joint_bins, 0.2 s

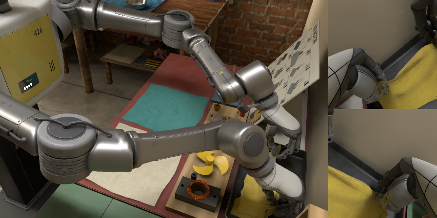R joints 83 28 -81 57 62 -52 56, 884 -76 53, 2 6 -100, 100 5 2, 0, tips 18 46 132, 25 61 135, 6 61 135, -11 56 131. L joints 79 33 -76 66 59 -53 52, 867 91 57, 3 -6 -100, -99 15 -4, 0, tips 18 -46 132, 24 -62 135, 6 -63 134, -11 -59 132. Torso joints 563. Base. Camera 786 -561 677, -30 72 -63, 92 39 1

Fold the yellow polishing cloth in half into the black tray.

129 129 129 131 128 126 129 0 128 128 128 128 128 128 128 128 128 128 128 128 131 129 124 130 130 128 132 0 128 128 128 128 129 128 128 128 128 128 128 128 128 128 128 128
